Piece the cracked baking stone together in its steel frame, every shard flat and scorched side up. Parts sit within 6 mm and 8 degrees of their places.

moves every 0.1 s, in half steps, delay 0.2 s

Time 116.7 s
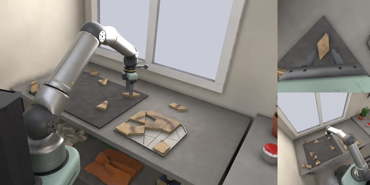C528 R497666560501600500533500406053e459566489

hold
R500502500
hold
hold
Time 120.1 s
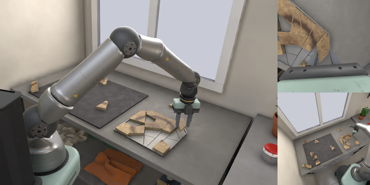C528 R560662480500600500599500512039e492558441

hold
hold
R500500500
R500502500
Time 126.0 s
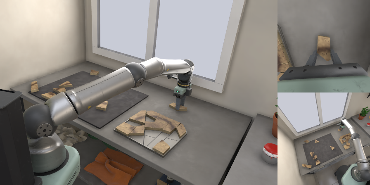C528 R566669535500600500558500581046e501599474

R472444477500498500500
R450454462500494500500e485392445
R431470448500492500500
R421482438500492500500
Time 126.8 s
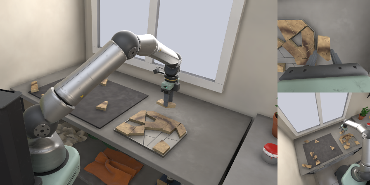C528 R545656518501600500552499586046e492564456

R418500435499492501500
R417502437499490501500
R420504437499490501500
R426506442499492501500
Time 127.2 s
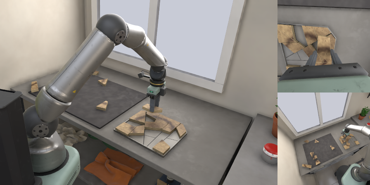C528 R526656504501600500546499589046e481549445

R434510450499494501500
R450518462500496500500
R466524474501496501500
R482524487
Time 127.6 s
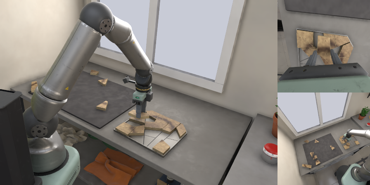C528 R511658492500600500541500591046e471540438

R494520495
R499512499
hold
hold
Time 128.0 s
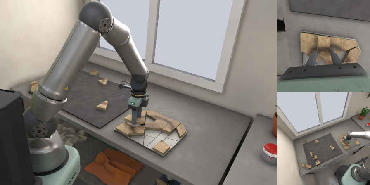C528 R507663490500600500539500592046e470540438

hold
R501500501
R501504501
R500508500
R499510499
R500510500
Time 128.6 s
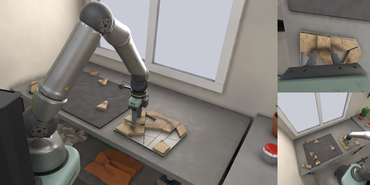C528 R508664490500600500539500592046e471540438

R500510500
R500510500
R500510500
hold
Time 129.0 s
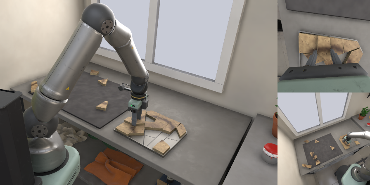C528 R507666490500600500539500592046e472541439

R500502500
hold
hold
R500502500499500499510
R500502500499500499506
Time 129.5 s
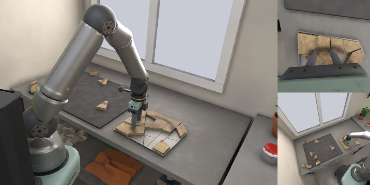C528 R508667490500600501540499592046e473542439

R500500500
hold
hold
hold
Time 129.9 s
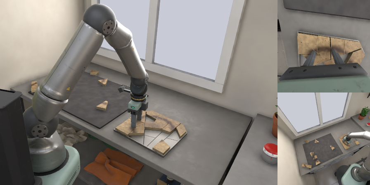C528 R508668490500600500540500592056e473542440

hold
hold
R500492500
R500478500
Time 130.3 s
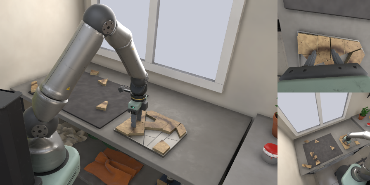C528 R508668490500600500540500592052e473542440

R493460507500498500500
R480446519500496500500
R459446538500492500500
R437460556499486501500
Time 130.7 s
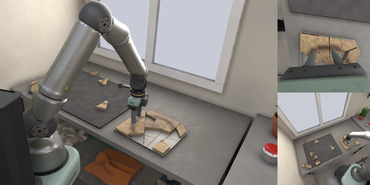C528 R506661491500600500539500592052e470540438

R425476570499484501500
R422488572500484500500
R421494574500482500500
R422498575501482501500
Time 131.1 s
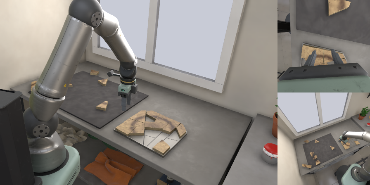C528 R492653504500600500529500596052e462537441

R421500577501482501500
R419502575500484500500
R419502575500484500500
R421500574500482500500
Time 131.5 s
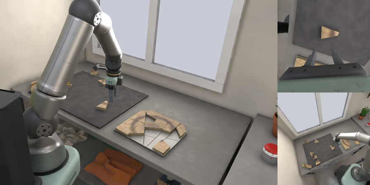C528 R475653520500600500516500599052e460539449

R421500574500482500500e499524551
R419500575501482501500
R421500574501484501500
R421500574500484500500
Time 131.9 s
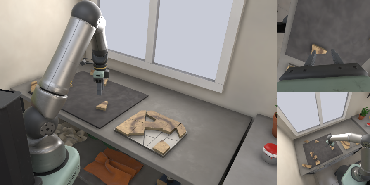C528 R457653537500600499503501600052e459543461

R421500574500482500500
R419500575500482500500
R421500574501484499500
R421502574503484500500
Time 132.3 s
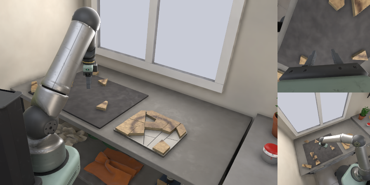C528 R440653553500600499489501599052e456550474

R421502574501482501500
R422502575500482500500
R422506572500484500500
R429510565501486501500
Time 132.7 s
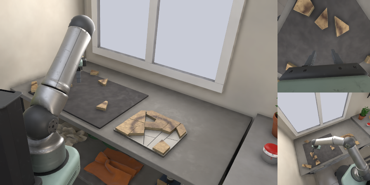C528 R422653570500600499476500597052e449560488

R443516556501488501500
R459524541501490499500
R475530524501494499500
R489526509
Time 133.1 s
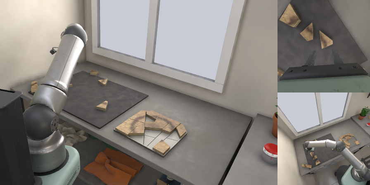C528 R408656583500600499467501594052e439573500

R497518503
hold
hold
hold
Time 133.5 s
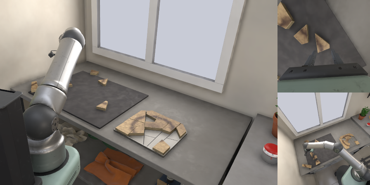C528 R406661585500600500465500594052e435578503

R501510499500500500511
R501522499
R501530501500502500500
R501530501
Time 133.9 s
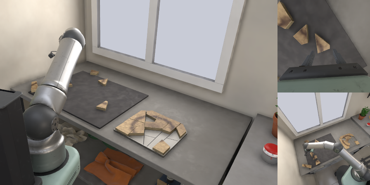C528 R406662585500600500465500594063e436578504

R500524500
R500516500
R500508500
hold
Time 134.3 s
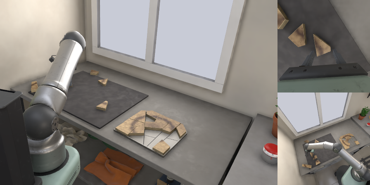C528 R406668585500600500466500594063e436581505

hold
R500500500500500500460
R500500500500500500460
R500500500500500500460
R500500500500500500490
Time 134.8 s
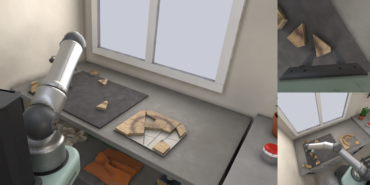C528 R406669585500600500466500594051e436581505

R500498500500500500490
R500484500500500500490
R503468497
R518454487500508500500
R537450472500518500500
